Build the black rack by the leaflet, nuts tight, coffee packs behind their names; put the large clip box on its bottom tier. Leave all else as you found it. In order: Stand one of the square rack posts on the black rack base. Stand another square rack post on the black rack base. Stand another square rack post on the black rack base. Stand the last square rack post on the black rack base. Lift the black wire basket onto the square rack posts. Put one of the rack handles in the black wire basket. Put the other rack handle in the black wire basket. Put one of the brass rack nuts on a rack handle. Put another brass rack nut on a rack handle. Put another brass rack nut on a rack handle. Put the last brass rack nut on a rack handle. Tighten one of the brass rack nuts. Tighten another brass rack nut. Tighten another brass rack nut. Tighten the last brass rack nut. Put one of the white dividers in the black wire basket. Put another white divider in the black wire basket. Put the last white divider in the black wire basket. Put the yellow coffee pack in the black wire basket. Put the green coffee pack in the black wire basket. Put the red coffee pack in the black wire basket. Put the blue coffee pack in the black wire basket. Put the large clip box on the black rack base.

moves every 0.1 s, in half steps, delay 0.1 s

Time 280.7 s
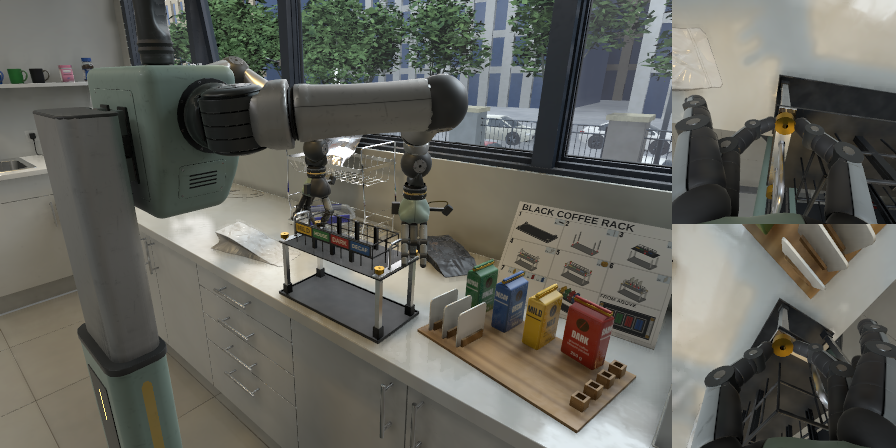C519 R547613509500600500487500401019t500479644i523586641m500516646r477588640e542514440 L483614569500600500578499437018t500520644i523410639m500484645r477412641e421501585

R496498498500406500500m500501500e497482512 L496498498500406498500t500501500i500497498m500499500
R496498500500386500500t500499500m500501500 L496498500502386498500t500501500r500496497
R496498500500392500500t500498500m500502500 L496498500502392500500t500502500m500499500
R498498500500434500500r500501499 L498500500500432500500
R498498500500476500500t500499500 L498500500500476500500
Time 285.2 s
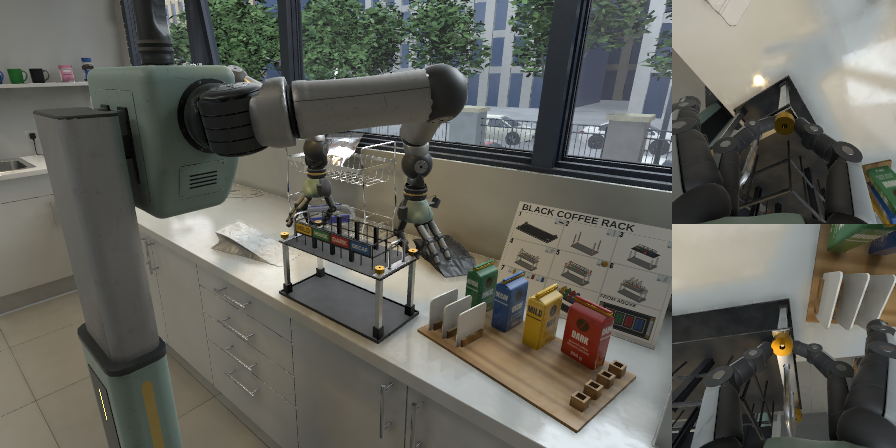C519 R547613508499600500566501425018t500479644i523592638m500515646r477591637e541510441 L483614569500600500599500517018t500519644i523407637m500484646r477405635e419507588

R496496500500606500500r500495503e500514504 L498498500500606500500t500489496i500506504m500516494r500507505
R498498498500616500500t500506498i500494503m500491497r500494503 L498498500500616500500t500490496i500507504m500515494r500504502
R498498498500590498500t500503499i500499501m500495498r500499501 L496498500500590500500t500495498i500501501m500508497r500498498
R498498498500544498500t500501500i500503498m500499500r500503498 L496498500500544500500t500499500i500497498m500501500r500494496
R498498500500484500500t500499500i500504498m500501500 L496498500500484500500t500501500m500499500
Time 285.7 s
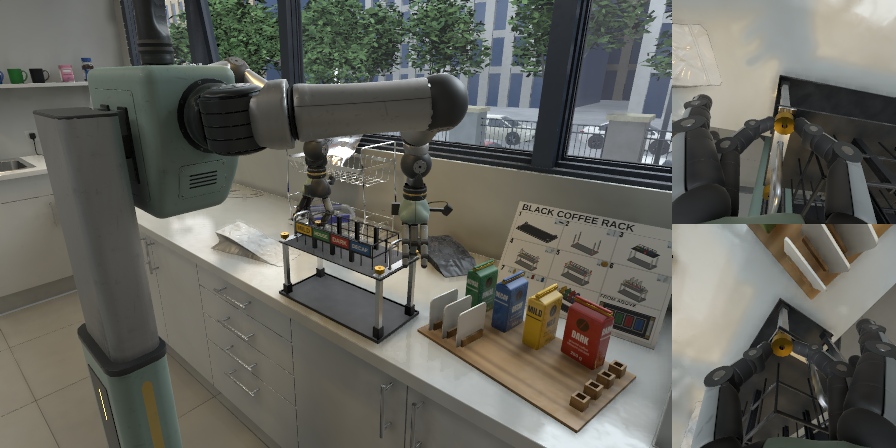C519 R547613508500600500487500401019t500479644i523585642m500516646r477586641e542514440 L483614569500600500578500437018t500520644i523415642m500484646r477414642e421501585

R498498500500426500500m500501500r500503498 L496498500500426498500i500497498e497516506
R498498500500394500500t500499500m500501500 L496500500500394498500t500501500m500499500
R496498498500386500500t500499500m500501500 L498498498500386500500
R496496500500410500500t500502499i500513490m500496499r500513491 L496498498500408500500t500496499i500487491m500506498r500490492
R496496500500456500500t500506498i500509493m500491497r500509494 L498498498500456500500t500491497i500492495m500514495r500493494
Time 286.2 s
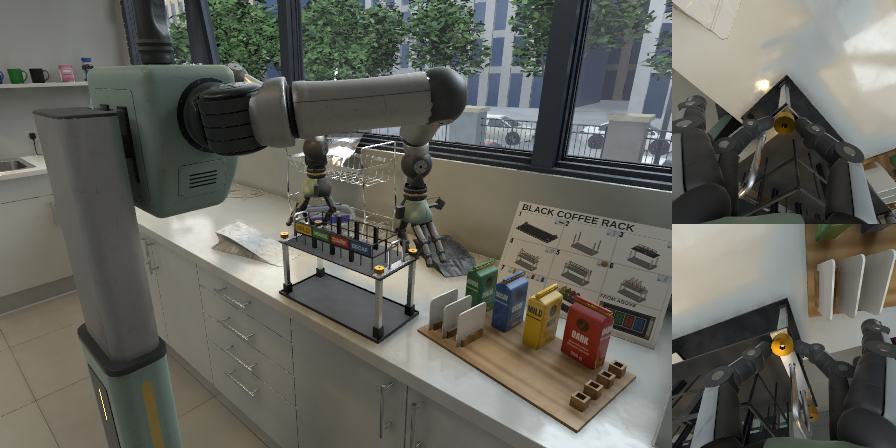C519 R547613508500600501552501415023t500477645i523589640m500518646r477589639e542511441 L483614569501600500600499500023t500522645i523411640m500481646r477408638e420506587

Rt500510497i500501499m500485495r500501500 Lt500487496i500501500m500519493r500498498
R498498498t500511497i500493505m500484494r500493505 Li500504503r500505504
R498498498500528500500t500506499i500493505m500490497e499500508 L496498500500528500500t500488496i500505503r500506505
R496498500500574500500t500504499i500493504m500494498r500493504 L496498500500574500500i500501501r500507505
R496498500500606498500i500493504r500493504 L496498500500606500500t500489496m500516494
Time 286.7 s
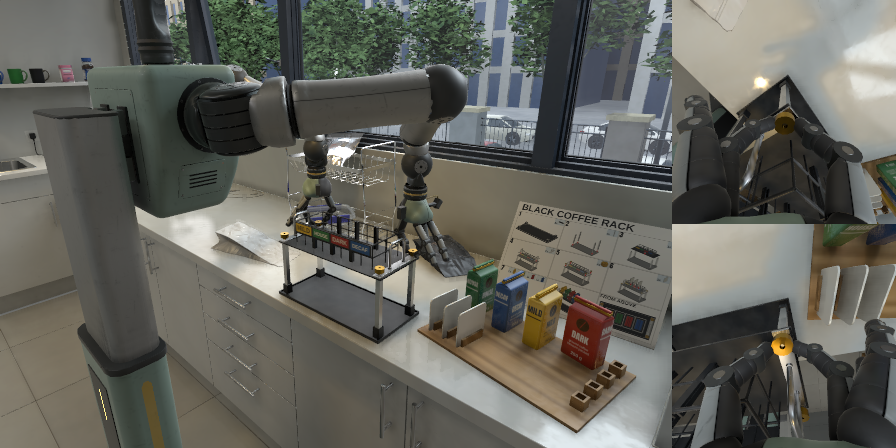C519 R547613508499600500555501417019t500479644i523591638m500515646r477591638e542510441 L483614569500600500600500504018t500520644i523411640m500484645r477406637e419507588

R498498498500616500500t500505498i500493504m500492497r500493504 L498498498500616500500i500499499m500515494e512468485
R500498498500590500500t500503499i500499501m500496498r500499501 L498498500500590500500t500495498i500499500m500508497r500499500
R498498498500544500500t500501500i500504498m500499500r500504498 L496498500500544500500t500499500m500501500r500497498
R498498498500484498500t500499500m500501500 L496498500500484498500t500501500m500499500
R498498498500428500500m500501500e497484512 L496498500500426498500i500499500
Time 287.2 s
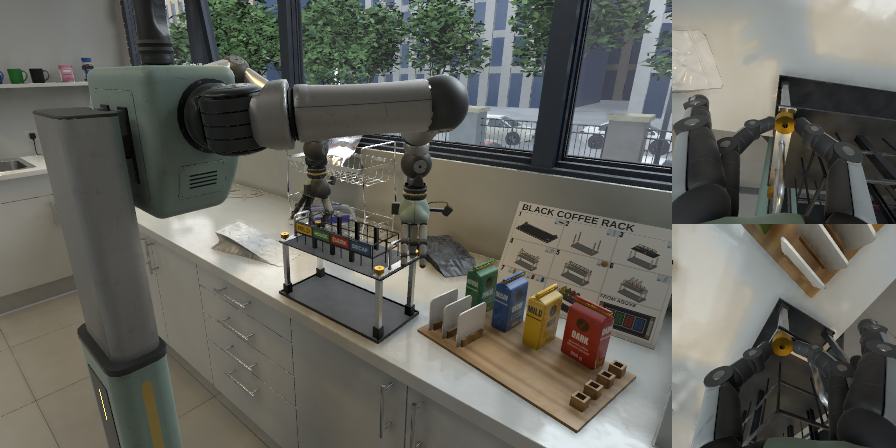C519 R547613508500600501488501401020t500479645i523587640m500516646r477588640e542514440 L483614569501600500578500438020t500521645i523412641m500483646r477409638e421500585

R498498500500394500500t500499500m500501500 L496500500500394500500t500501500i500502501m500499500
R498498500500386500500t500499500m500501500 L498500500500386500500i500502501m500499500
R496498500500408500500t500498500m500502500 L498498500500408500500t500502500i500501500m500498500
R496498500500458500500 L496498498500458500500
R496496500500490500500t500499500 Li500492495m500498500r500498499
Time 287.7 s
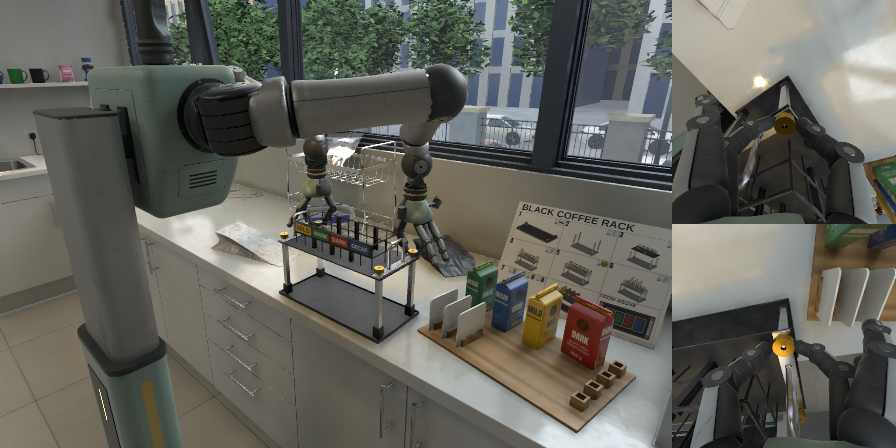C519 R547613508499600500564501423024t500477645i523589639m500519646r477590639e541510441 L483614569500600500599500515023t500522645i523417644m500481646r477408638e419507588

Rt500501500 Li500487492m500498500r500494496
Li500484489m500498500r500492494
Li500489492
Li500492494
L500500500i500495495r500497497
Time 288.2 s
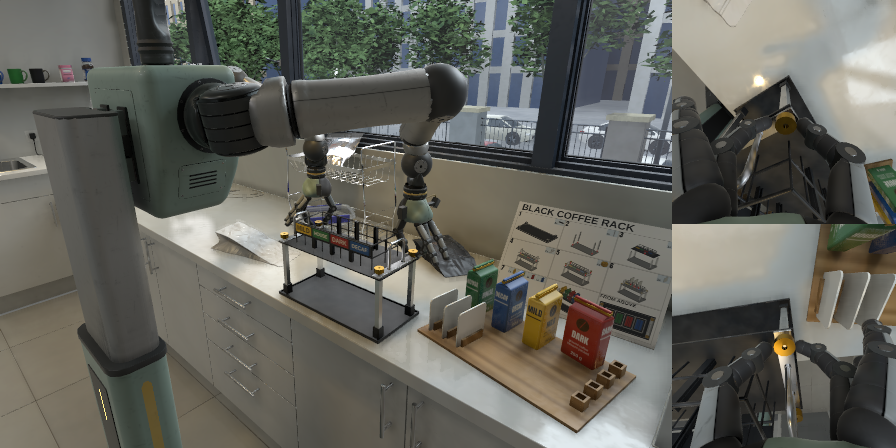C519 R547613508499600500568501426025t500477645i523589639m500520646r477590639e541510441 L483614569500600500598500519027t500524645i523402633m500478646r477401632e419508588

hold
L498498498i500496497r500498498
Li500498498
Li500496496
Rt500501500i500513490m500499500r500513490 Lt500499500m500501500
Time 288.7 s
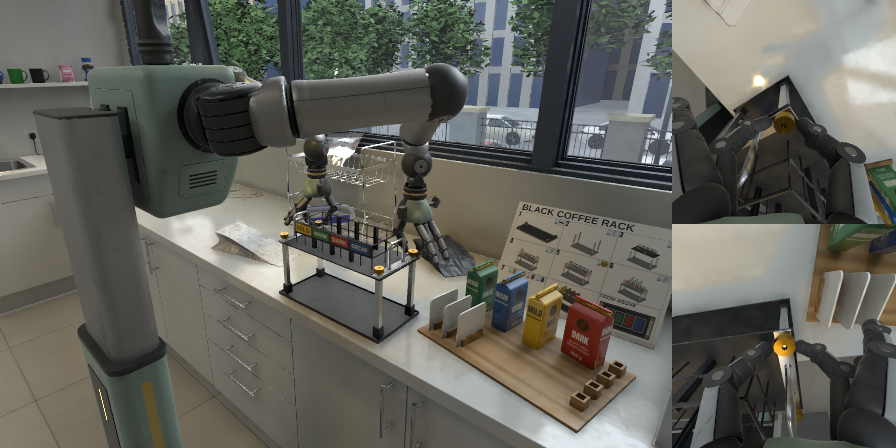C519 R547613508499600500567501426025t500477645i523589639m500520646r477590639e541510441 L484614569500600500598500519028t500524645i523400631m500478646r477398630e419508588

Rt500499500 Lt500496500m500504500
Rt500503499i500510493m500494498r500509493 Lt500497499i500499500m500504499
Rt500508498i500499501m500487496r500498502 Lt500499500m500500501
Rt500512496i500494505m500481493r500494505 Lt500498500m500502500
Rr500494505 Lt500496499i500502501m500506498r500501501
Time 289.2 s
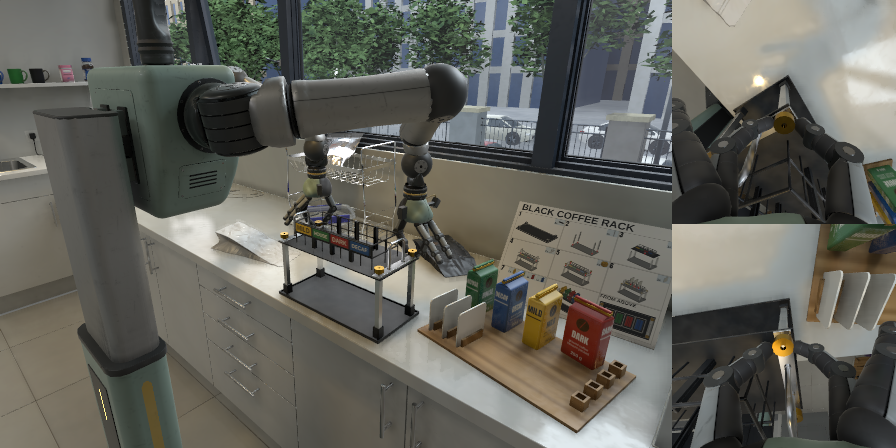C519 R547613508499600500567501426019t500479644i523600632m500516645r477600632e541510441 L484614569500600500598500519023t500521644i523397629m500481646r477398630e419508588

Rt500512496i500494505m500483493r500494505 Lt500491497i500506505m500514495r500506505
Ri500493505r500493505 Lt500487496i500506505m500518493
R498498500500508498500r500493505 L496498498500508500500t500488496i500506505r500506505
R498498500500548498500i500495503 L496498498500548500500t500488496i500506505r500506505e507486493
R496498498500592500500i500495503r500496502 L496500500500592500500i500507505m500517494r500507505
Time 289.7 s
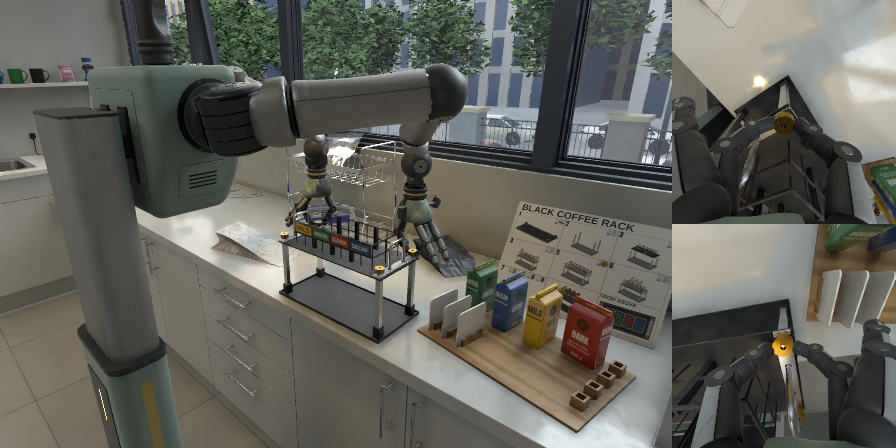C519 R547613509500600500562500422018t500480644i523590639m500516645r477590639e541510441 L483614569500600500599500512018t500519644i523404635m500483645r477404635e419508588

R498500498500614500500i500495503 L498498500500614500500i500507504r500507505
R498498498500610500500t500509497m500487495r500499500 L498498500500610500500t500491497i500504503m500513496r500504503
R498498498500570500500t500503499i500501500m500496499r500502499 L498498500498568500500t500497499i500498499m500504498r500498499e509480489
R498498498500516500500t500499500i500503498m500501500r500501500 L496498500498514500500t500501500i500495497m500499500r500495497
R498498498500454500500r500501500e499488508 L496500500500454498500
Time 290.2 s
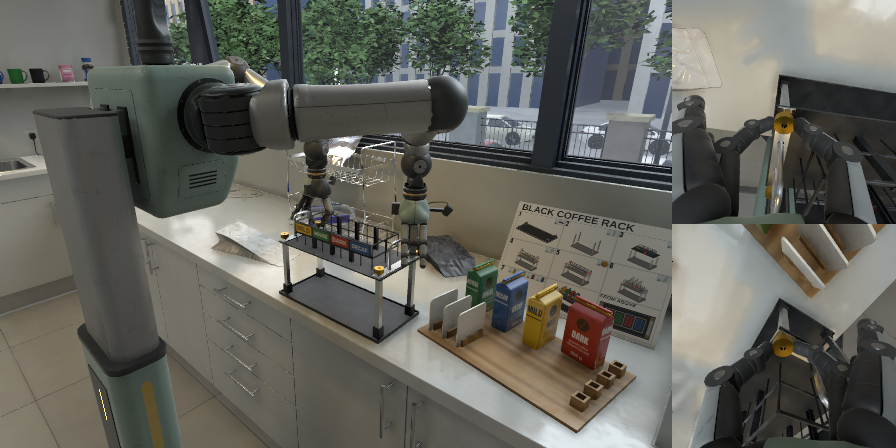C519 R547613509500600500486500401019t500480644i523587641m500516646r477588640e542515440 L484614569500600500578500437019t500520644i523409638m500483646r477409638e421501585

R498500498500406500500t500499500i500503498m500501500 L496500500502406498500t500501500m500499500
R496498500500384500500t500499500i500503498 L496500498502386500500t500501500
R496498500500392500500t500501500i500517487m500499500r500514489 L498498500500392500500t500499500i500491493m500502500r500490492
R498498500500432500500t500505499i500513490m500491498r500512490 L498498500500432500500t500494498i500495496m500509497r500492494
Rt500510497i500506495m500484494r500507495 Lt500489496i500500499m500516494r500497497
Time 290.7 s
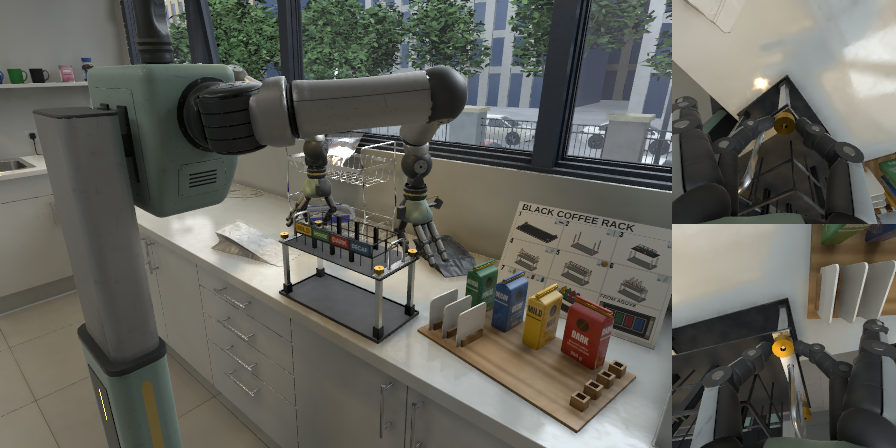C519 R547613508499600500564500424022t500478644i523594636m500518646r477594637e542511441 L483614569501600500599499516022t500521645i523402633m500482646r477404635e419507588

Rt500512496i500496503m500482493r500497502 Lt500487496i500505504m500518493r500504503
R496498498500508500500t500512496i500494505r500494505 L498498498500508500500i500506504r500506505
R496498498500550498500i500494505r500492506e500502502 L498498498500550500500i500503502r500506505
R496496500502594498500i500493505 L496498500500594500500i500502502r500507505
R498496500502614500500i500495503r500497502 L496498498500614500500r500505503e511468487
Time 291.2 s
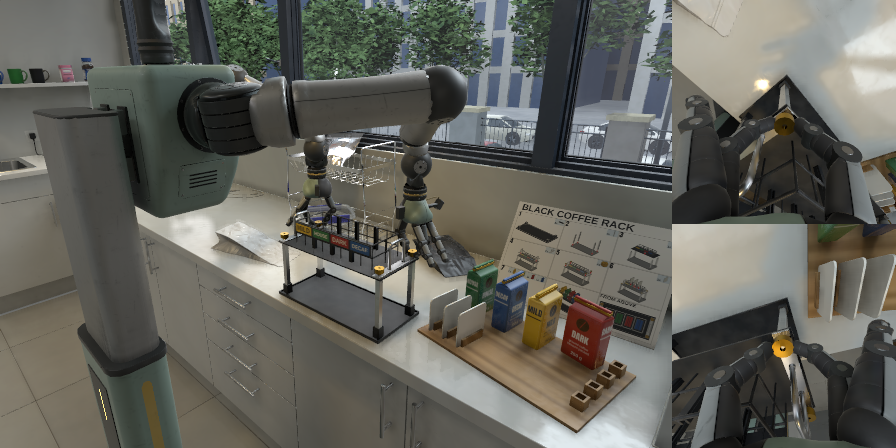C519 R547613508500600500556500417018t500480644i523594637m500516646r477592638e542511441 L484614569500600500600500504018t500519644i523411640m500484645r477406636e420507587

R498498498500608500500t500509497i500498501m500487495 L496498498498608500500t500492497i500499499m500512496r500502501
R498498500500566500500t500503499i500503498m500496499r500501500 L498498500498566500500t500497499m500504499r500497498
R498496498500516500500t500499500i500503498m500501500 L498498500500516498500t500501500i500502501m500499500
R498496498500454500500 L496498500500454498500i500500501r500498499
R498498500500408500500t500499500i500501499m500501500 L496498500500406500500t500501500r500499499
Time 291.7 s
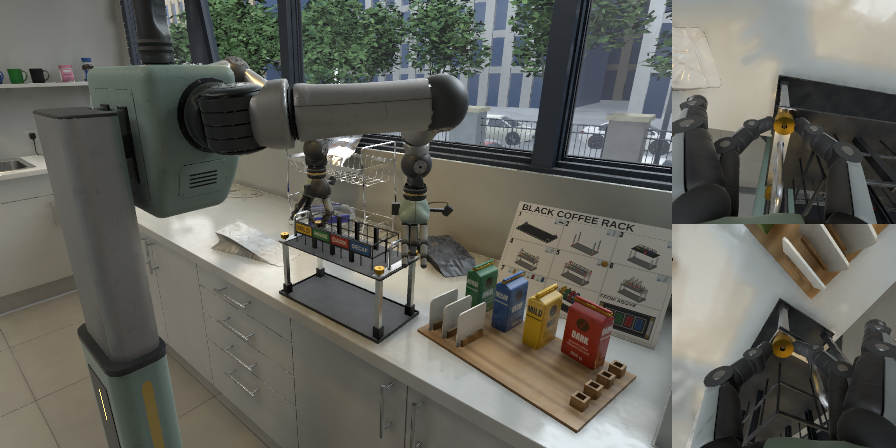C519 R547613508500600501493501400021t500478644i523591638m500517646r477590639e542514440 L484614569501600500581499442020t500520645i523412640m500482646r477408638e421501585

R496498500500388500500t500499500 L496498500502386500500t500501500m500499500
R496498500500392500500t500501500i500511491m500498500r500513489e496476517 L498500500502392500500t500499500i500488491m500502500r500490492
R498498500500432498500t500506498i500507494m500491497r500511491 L498500500500434500500t500493498m500509497r500490492e500512502
R498496500500476498500t500511497i500499500m500484494r500507495 L498498498500478500500t500489496i500492494m500516494r500494495
Rt500512496i500494505m500482493r500499501 L496498498500496500500t500487496i500502501m500518493r500502502
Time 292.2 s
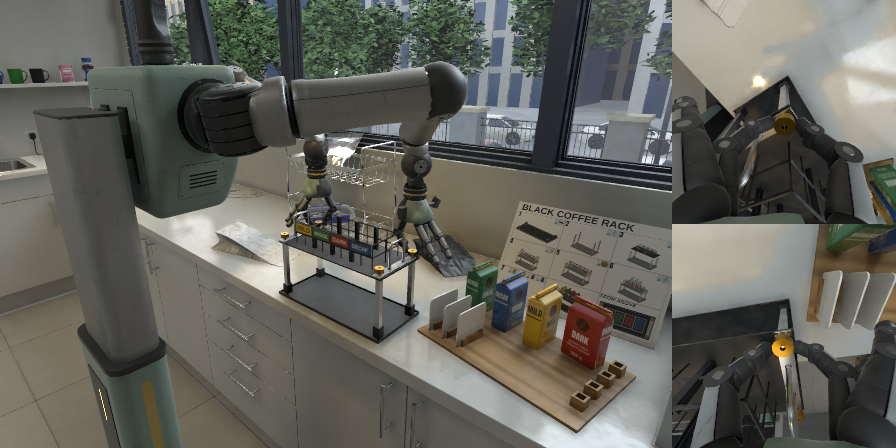C519 R547613509500600500568500426020t500479644i523598632m500516646r477595635e541509442 L483614569501600500598499519019t500520644i523402633m500483646r477403634e419507588

R496498498500508500500t500512496i500494505r500496503 L498498498500508500500t500488496i500506505r500506504
R496498498500550500500t500512496i500493504m500483493r500495504 L498496498500550500500i500506505r500505503
R496498498500594500500i500493504r500495503 L498496498500594500500i500507505r500504503
R498498498500614500500i500493504 L496498500500614500500i500505503m500516494r500507504
R498498498500610500500t500509497m500487495 L496498500498610500500t500492497i500502501m500512496r500505503
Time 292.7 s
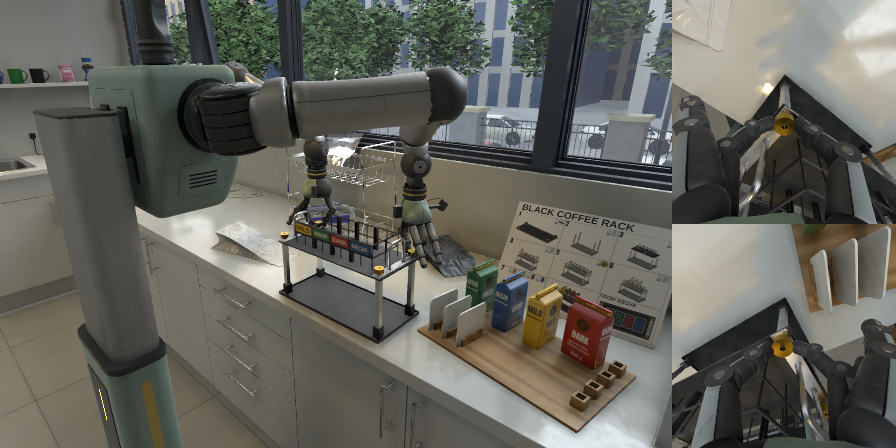C519 R547613508500600500527500404018t500480644i523588640m500515646r477590639e542511441 L484614569500600500596500472018t500519644i523410639m500484645r477409639e420505587

R498496500502568500500t500503499i500501500m500496499r500503498 L496496500498568500500t500497499i500496497m500504499r500501500
R498496500500514500500t500499500i500504498m500501500r500506496 L496496500500514498500t500501500i500493495m500499500r500495497
R498498500500454498500 L496498498500454498500r500495497
R496498500500406498500t500499500 L496498498500406500500t500501500e499524506
R496498498500388500500t500499500m500500499 L498498500500386500500t500501500m500500499
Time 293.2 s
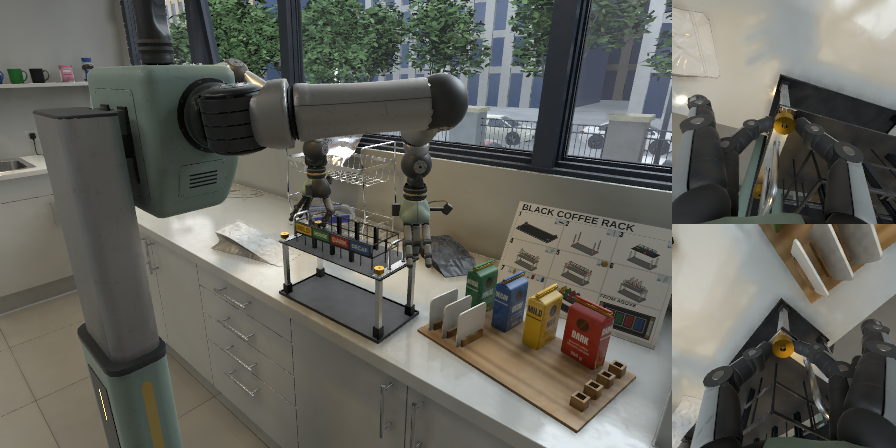C519 R547613508500600501511500401022t500478644i523589639m500518646r477589640e542514440 L483614569501600500590499457021t500521645i523412640m500482646r477409639e420503586

R498498498500392500500t500501500i500513490m500498500r500513489e496478517 L498500500502390500500t500499500i500486489m500502500r500488491
R498498500500434500500t500506498i500510493m500491497r500511491 L498500500502434500500t500493498i500488491m500509497r500492494
R496496500500476500500t500511497i500502499m500484495r500506495 L498498498500478500500t500488496i500493495m500516494r500499499
Rt500512496i500494505m500482493r500499501 Lt500488496i500502501m500518493
R498498498500508500500i500493505m500482493r500496503 L496498498500508500500t500488496i500506505r500505504
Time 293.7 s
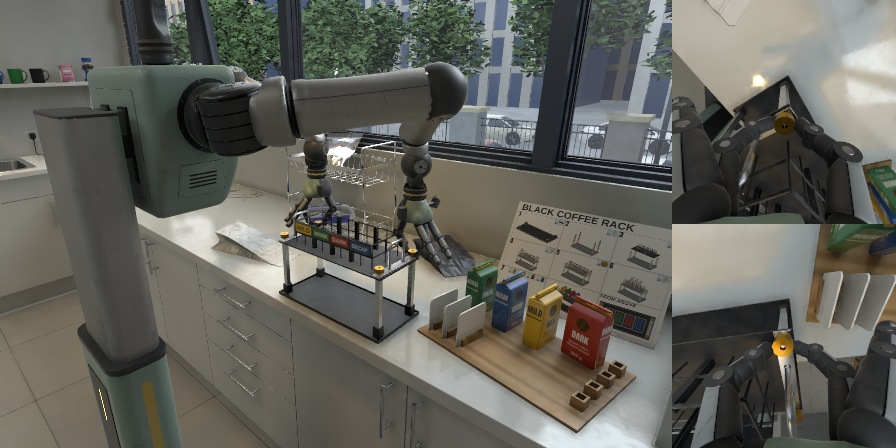C519 R547613508500600500568500427019t500480644i523597634m500516646r477595636e541509442 L484614569500600500598499520018t500519644i523402633m500483645r477405636e419508588

R498498500500550500500t500511496i500495504r500497502 L496498500500550500500i500506505r500502501
R496498500500594500500i500497502r500497502 L496498500500594500500i500507504r500501500
R496498500500614500500i500495503r500497502 L498498500500614500500i500504503r500501501e511468487
R498498498500608500500t500508497i500497502m500487495 L498498498498608500500t500492497i500501501m500513495r500502501
R498496498500568498500t500503499i500501500m500496499r500499500 L498496500500568500500t500497499i500495497m500504499r500500501
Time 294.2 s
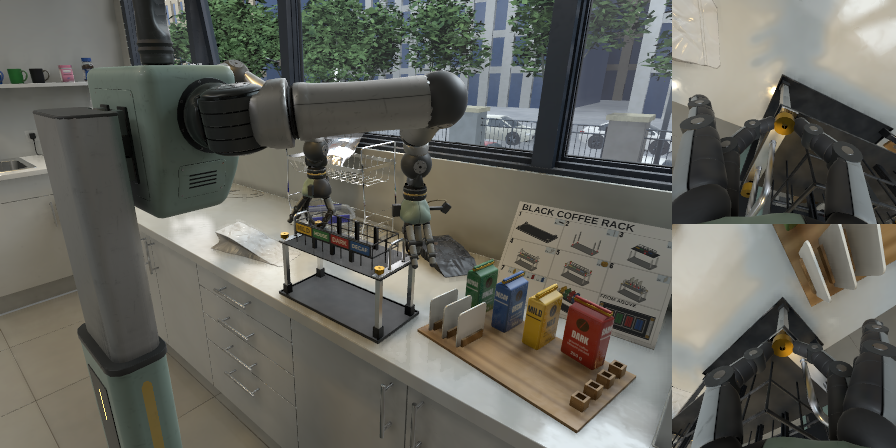C519 R547613509500600500506500400018t500480644i523589640m500515646r477590639e542513441 L484614569501600500588500452018t500519644i523413641m500484645r477410639e421503586

R498496498500516498500t500499500i500503498m500501500r500502499 L496498500500514500500t500501500i500495496m500499500r500499500
R498498500500454500500 L496498500500454498500
R498498500500406500500t500499500m500501500 L496498500500406498500t500501500m500499500
R496498500500388500500t500499500i500503498e497478512 L496498500500388500500t500501500
R496498500500390500500t500498500m500501500 L496500500500390500500t500502500i500499500m500499500
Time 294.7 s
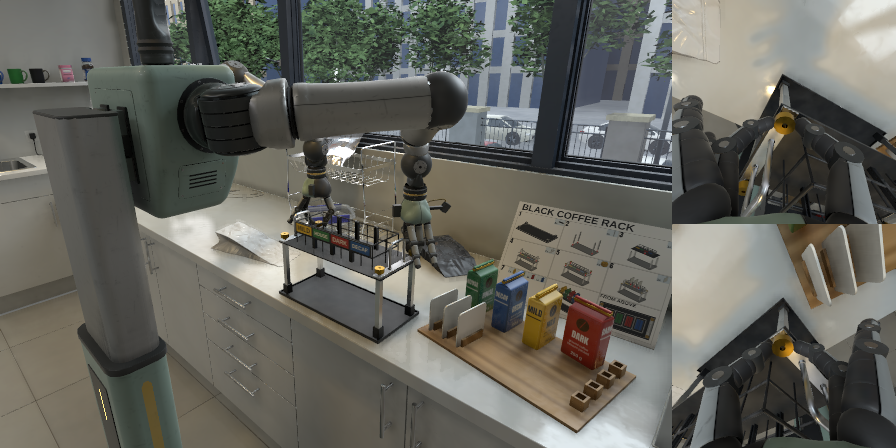C519 R547613508500600500532500405022t500478644i523588641m500518646r477592638e542513440 L483614569501600500598499478022t500522645i523408637m500482646r477411640e420504587

R498496500500432500500 L498500498502432500500
R496498498500476500500t500499500m500501499 L498498498500476500500
Rt500501500 Li500497497m500498500r500493495
R498498498 Lt500501500i500494495m500497500
Rt500500501i500510492m500501501r500510492 Lt500499500i500491492m500500501r500487489
